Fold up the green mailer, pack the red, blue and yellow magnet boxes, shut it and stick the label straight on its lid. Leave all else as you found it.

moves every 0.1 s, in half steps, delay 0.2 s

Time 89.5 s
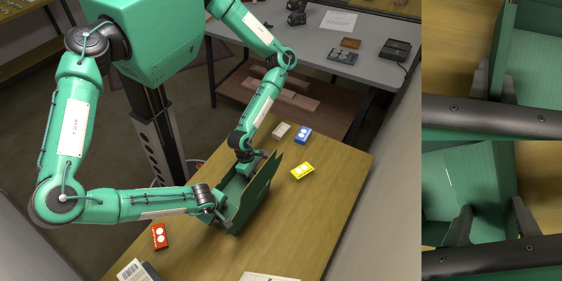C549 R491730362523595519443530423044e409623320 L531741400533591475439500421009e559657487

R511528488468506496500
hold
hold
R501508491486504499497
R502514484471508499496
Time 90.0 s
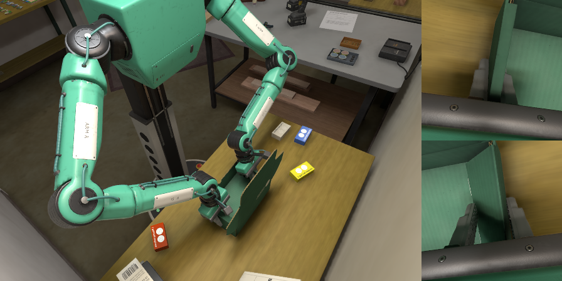C549 R494735359525596491440508420038e415630323 L531741400532591475439500421009e559657487

R503516482465508497500
R503514482467508498492
R502510487481506499500
R502510494494502498492
R500510493500500497500
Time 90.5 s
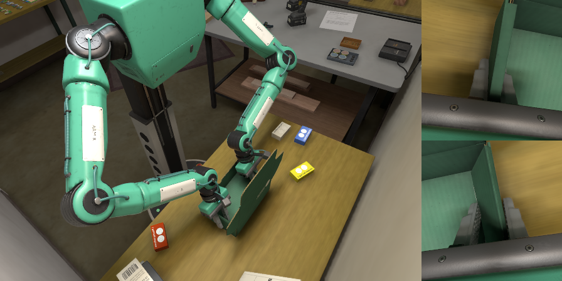C549 R494737356526591467436491424031e418637326 L531741400533591475439500421009e559657486

R500510493502500497492
R500508493504498495500
R500506493504498495492
R500504490504498495500
R498502489502498497492
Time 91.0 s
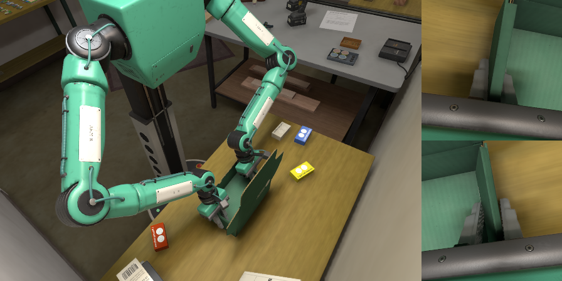C549 R494738356531591472438497422021e416636326 L531741400532591475439500421009e559657486

L503522502
R497500490497502500493
hold
hold
R498500493499502502494
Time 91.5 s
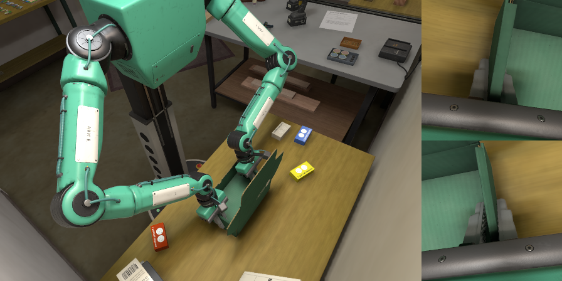C549 R494738355534591475439501421014e413635325 L531741400533591475439500420009e559657487

R498500493499502502494
hold
hold
R499500494497500500496
Re504496498
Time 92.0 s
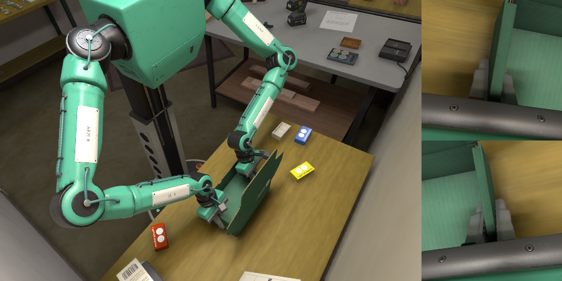C549 R494738355533591475439500421011e413635325 L531741400532591475439500421009e559657487

R500500497498502499492
hold
hold
R500498497
hold
